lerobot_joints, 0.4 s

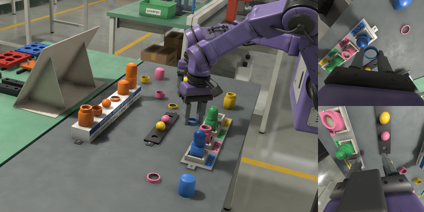R joints 90 22 94 91 -51 -115 22, 495 -23 138, 0 1 -100, 100 -8 0, 61. L joints 155 27 20 118 -26 -61 1, 440 214 149, 1 0 -100, 80 60 1, 40. Torso joints 704. Base. Camera 318 1276 682, 19 -88 -42, -96 -25 9
{"right_j1.pos": 90.2, "right_j2.pos": 21.6, "right_j3.pos": 94.0, "right_j4.pos": 90.9, "right_j5.pos": -51.4, "right_j6.pos": -115.0, "right_j7.pos": 22.1, "right_grip.pos": 65, "left_j1.pos": 154.6, "left_j2.pos": 27.1, "left_j3.pos": 20.2, "left_j4.pos": 118.4, "left_j5.pos": -26.5, "left_j6.pos": -61.0, "left_j7.pos": 1.1, "left_grip.pos": 42, "t1.pos": 704.1, "forward.pos": 0.0, "left.pos": 0.0, "turn_left.pos": 0.0}

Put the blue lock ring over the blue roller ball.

{"right_j1.pos": 85.7, "right_j2.pos": 29.1, "right_j3.pos": 96.5, "right_j4.pos": 81.5, "right_j5.pos": -56.4, "right_j6.pos": -114.7, "right_j7.pos": 4.7, "right_grip.pos": 65, "left_j1.pos": 157.7, "left_j2.pos": 26.4, "left_j3.pos": 20.7, "left_j4.pos": 124.4, "left_j5.pos": -26.6, "left_j6.pos": -58.8, "left_j7.pos": 4.0, "left_grip.pos": 34, "t1.pos": 701.5, "forward.pos": -0.1, "left.pos": 0.0, "turn_left.pos": 0.0}
